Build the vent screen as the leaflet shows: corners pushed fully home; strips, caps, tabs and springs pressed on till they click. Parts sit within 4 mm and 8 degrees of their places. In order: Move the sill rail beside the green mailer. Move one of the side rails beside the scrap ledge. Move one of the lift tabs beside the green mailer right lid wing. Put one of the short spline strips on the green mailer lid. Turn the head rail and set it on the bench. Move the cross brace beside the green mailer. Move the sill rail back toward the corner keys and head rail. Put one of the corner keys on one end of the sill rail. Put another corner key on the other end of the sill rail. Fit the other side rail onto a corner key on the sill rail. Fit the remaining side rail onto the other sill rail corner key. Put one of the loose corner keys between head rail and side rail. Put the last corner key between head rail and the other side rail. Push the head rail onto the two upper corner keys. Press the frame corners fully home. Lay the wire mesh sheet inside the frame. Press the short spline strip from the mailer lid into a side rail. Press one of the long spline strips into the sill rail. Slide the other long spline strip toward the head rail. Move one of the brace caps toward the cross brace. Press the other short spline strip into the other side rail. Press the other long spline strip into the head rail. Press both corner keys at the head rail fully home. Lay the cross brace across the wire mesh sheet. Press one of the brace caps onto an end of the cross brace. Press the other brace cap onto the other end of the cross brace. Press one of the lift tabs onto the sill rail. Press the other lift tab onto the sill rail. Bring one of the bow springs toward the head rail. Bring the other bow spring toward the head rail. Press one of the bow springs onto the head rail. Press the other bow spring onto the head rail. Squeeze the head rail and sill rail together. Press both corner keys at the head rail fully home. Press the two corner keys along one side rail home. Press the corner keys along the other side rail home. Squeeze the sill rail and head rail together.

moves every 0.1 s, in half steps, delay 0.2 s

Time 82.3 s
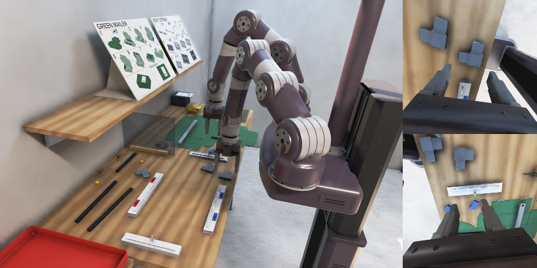C525 R520634531500600500401500516045e544513516 L534655491499600499596501473073e543535466

hold
hold
hold
hold
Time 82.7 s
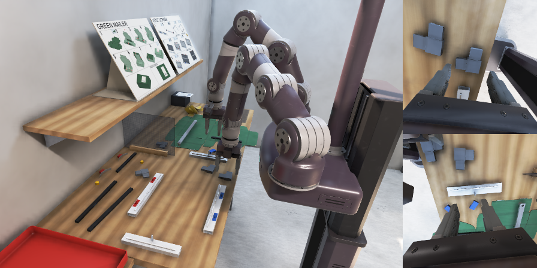C525 R520634531500600500401500516045e544513516 L534657492500600500596500473073e542536467

R501498496 L501498496
R502498494 L502498494
R502498494
L501498496
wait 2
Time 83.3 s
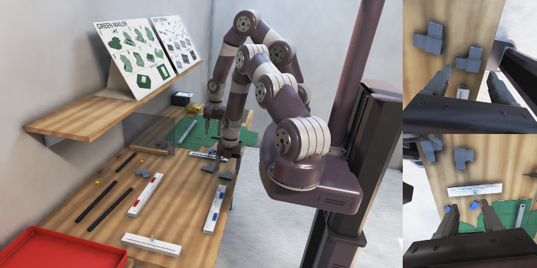C525 R520634531500600500401500516045e544513516 L534657492500600500596500473073e542536466

L500518503
L501536508
L501540508500498500500
L501530506
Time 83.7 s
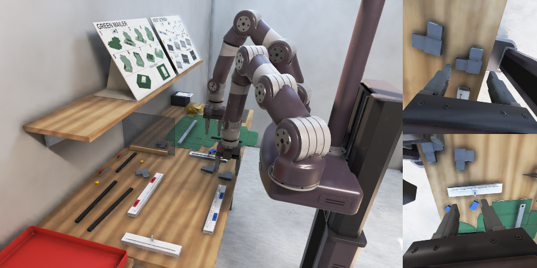C525 R520634531500600500401500516045e544513516 L534662493500600499596500473073e542540468

L502516501
hold
L502500497
L502500497502500501460
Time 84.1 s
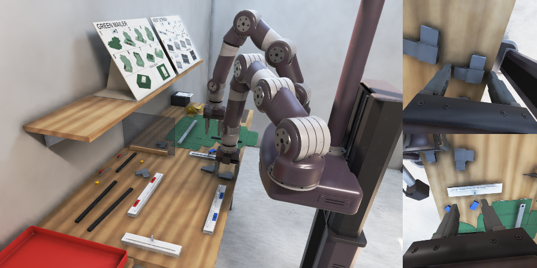C525 R520634531500600500401500516045e544513516 L534665494500600500596500474073e542544469

L501498498502500501460
L501498498500500500460
L500498497500500500490
L500498497500500500490
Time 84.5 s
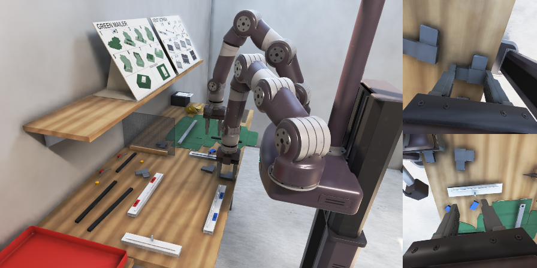C525 R520634531500600500401500516045e544513516 L534665494500600500596500474056e542544469

L501498498500500500490
hold
hold
hold
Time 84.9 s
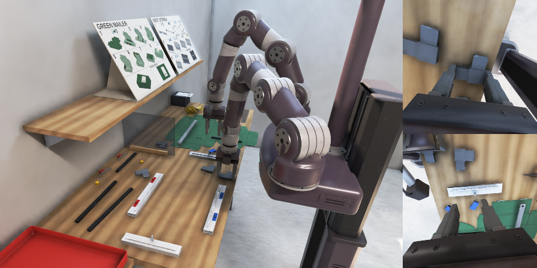C525 R520634531500600500401500516045e544513516 L534665494500600500596500474056e542544469

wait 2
L501466498
L501436498
L501430498
L502444497
L501466498
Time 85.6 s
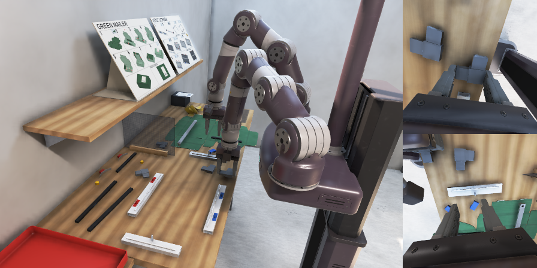C525 R520634531500600500401500516045e544513516 L534657494500600500596500474056e543536466

hold
hold
L501498498
B501499500
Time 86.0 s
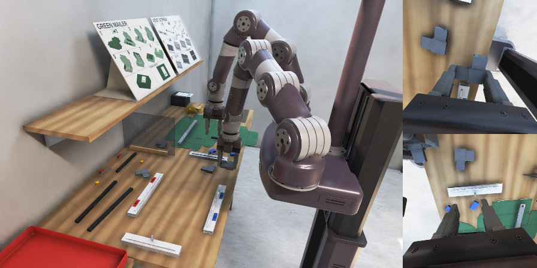C525 R520634531500600500401500516045e544513516 L534652494500600500596500474056e543532465

B505492500
B512479501
B520466501
B525459501
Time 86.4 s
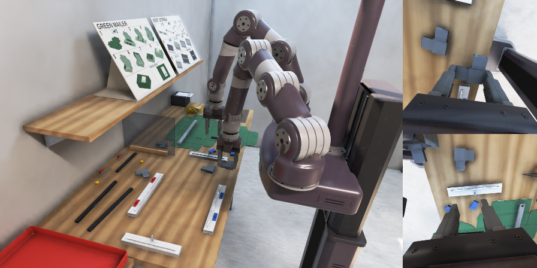C525 R520634532500600501401500516045e543513520 L533651495500600500596500474056e542532469

B525459501
B520467501
B511481500
hold
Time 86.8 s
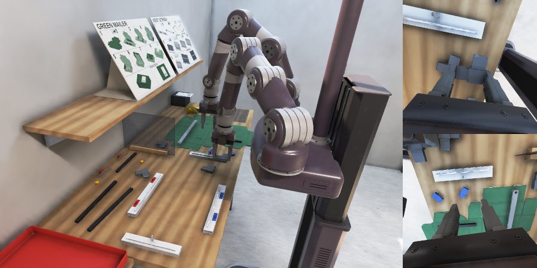C525 R514635552500600499401500515045e538513538 L528652515500600499597500474056e537532487

hold
hold
hold
hold
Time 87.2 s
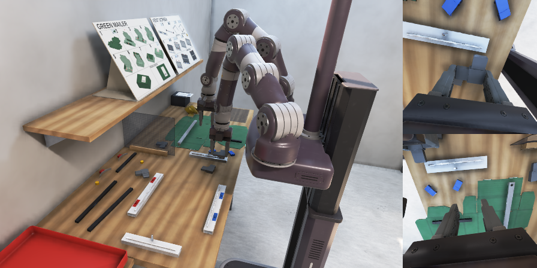C525 R514633552500600501401500515045e538512538 L528651516500600501597500474056e537532488

hold
hold
hold
hold
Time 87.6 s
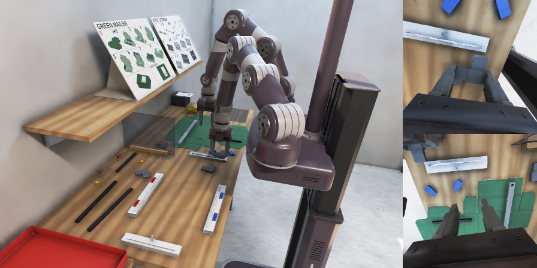C525 R513634555500600500401500515045e537513539 L527652518500600499597500474056e537532488

hold
R502502494500484500528 L491498471500502500500
R502504487502464501500 L482498440500504500500
R503506475503446502500 L474496404500508500500
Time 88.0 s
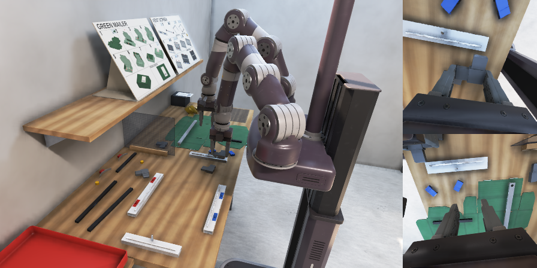C525 R513634554500600500401500514048e537513539 L527652517500600500596500474056e536532488

R505506469502434504500 L470496386500510500500
R505506469502430504500 L466496378500510500500
R505508474503430502500 L466496378498510499500
R505510474503430502500 L468498379498510499500
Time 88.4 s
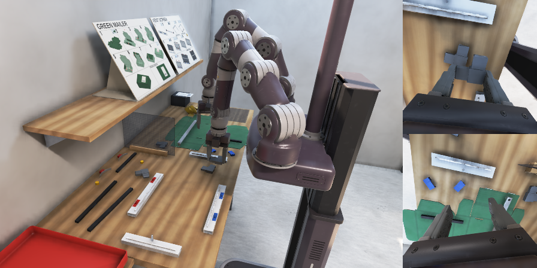C525 R514636549498600501403498474073e536513537 L521652497500600501595500468056e527527480

R505508474503430502500 L468498379498510499500
R506508472505428504500 L466496381500510500500
R507508470505428504500 L465496379499510502500
R506508472506430502500 L466498378499510502500
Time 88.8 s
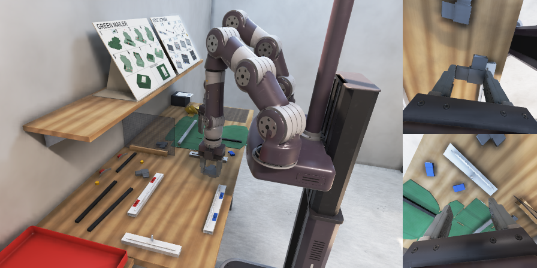C525 R514638544496600501428498431073e535514534 L513651472501600501592500462056e514525468

R503506472506430502500 L466498381499508502500
R503508472506430502500e496504492 L470498393497508500500e454500397
R506508472506430502500e494504491 L473498405497508500500e470498403
R507508473506430502500 L480498426497506500500
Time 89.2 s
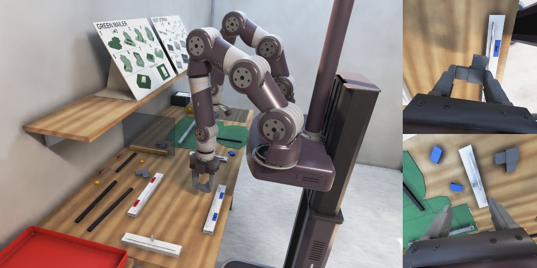C525 R515640539493600503472501404073e534515531 L506651448500600501590500456056e500525447

R506508472506430502500 L485498447499504502500
R505510474509430502500 L491498471
R505510474509430502500
R506508475510430500500
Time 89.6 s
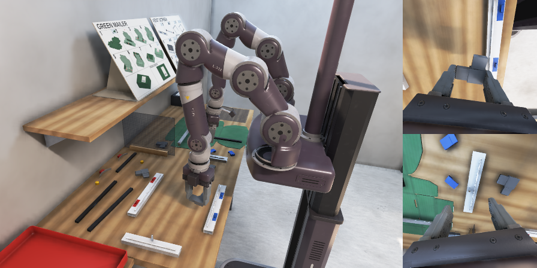C525 R516642533490599503522505403073e533516527 L502651434500600501588500452056e497525434

R506508475512430501500
R506508475512430501500
R506508472510430500500 L501500498
R505508474510430500500
